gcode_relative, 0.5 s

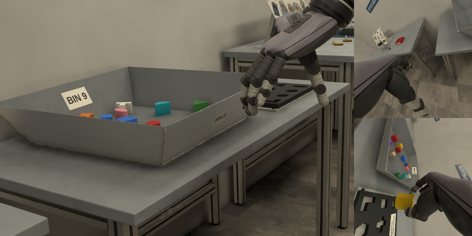R 267 -477 908, 33 -55 -77, 94 30 19, 20, tips 15 22 124, 22 68 126, 5 45 63, -12 44 55, -28 40 51. L 487 385 956, 0 0 -100, -100 0 0, 96, tips 15 12 123, 26 -105 124, 5 -106 125, -16 -106 122, -40 -102 103. Base. Camera 712 1147 1149, -7 -96 -26, -99 9 -6

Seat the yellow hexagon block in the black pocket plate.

T1 G91 G1 X-35.4 Y-48.2 Z-93.8 A-13.5 B-3.3 C-4.6 S4.3
